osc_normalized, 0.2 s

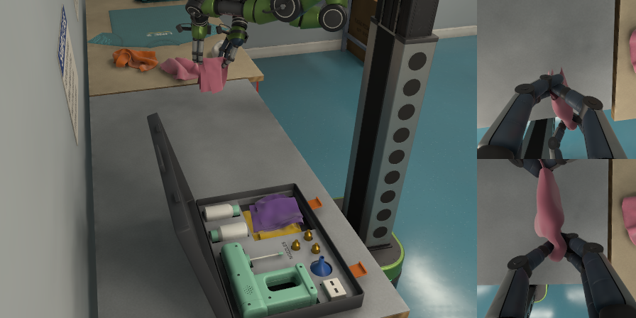R 443 -283 166, 43 0 -90, 14 -99 7, 0, tips 0 -7 146, 12 6 147, -12 5 148. L 543 -269 195, 9 1 -100, -25 -97 -3, 0, tips 0 -1 142, 12 2 146, -12 -12 145. Base. Camera 757 1422 884, -18 -81 -56, -98 21 0

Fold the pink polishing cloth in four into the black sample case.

[-0.014, 0.022, 0.050, 0.001, 0.041, -0.001, 1.00, 0.000, 0.000, 0.000, 0.000, 0.000, 0.000, 0.000, 0.000, 0.000, 0.000, 0.000, 0.000, 0.000, 0.000, 0.000, 1.00, 0.000, 0.000, 0.000, 0.000, 0.000, 0.000, 0.000, 0.000, 0.000, 0.000, 0.000, 0.000]
